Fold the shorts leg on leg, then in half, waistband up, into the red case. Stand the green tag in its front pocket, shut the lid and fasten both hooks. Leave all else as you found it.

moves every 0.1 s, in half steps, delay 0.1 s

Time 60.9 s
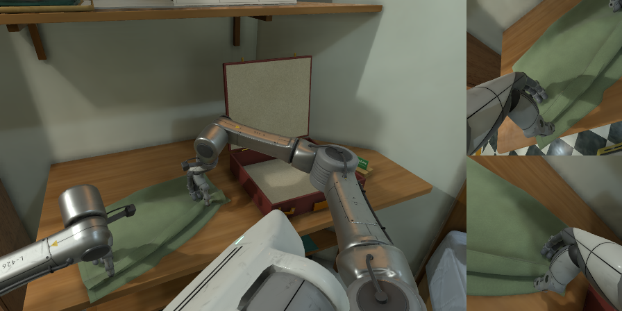C531 R474652440516596477447528580053t513516634i525586635m507586635r489586632e563600407 L421652377516596477553472420053t513484634i525415635m506414635r489414631e364613305

R503500497 L503502497
R501500496
R500502497 L501500499
R500502497 L500500497
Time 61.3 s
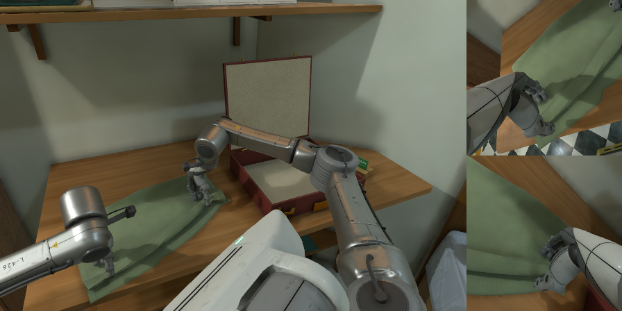C531 R474653440515596477447528580053t513516634i525586635m507586635r489586632e563601407 L421653376516596477553472420053t513484634i525415635m506414635r489414631e364614305

L500502497
R503500497 L501502499
L503502497
R503502497 L502502494
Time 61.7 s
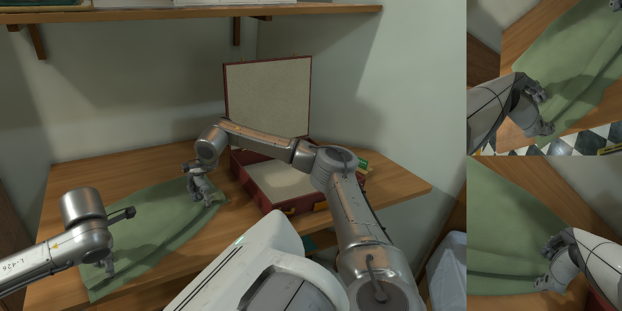C531 R474653440516596477447528580053t513516634i525586635m507586635r489586632e563601407 L421654376516596477553472420053t513484634i525415635m506414635r489414631e364614305

R504502493 L504502493
R506500490 L505502491
R506498490 L508500488
R506500490 L508500488
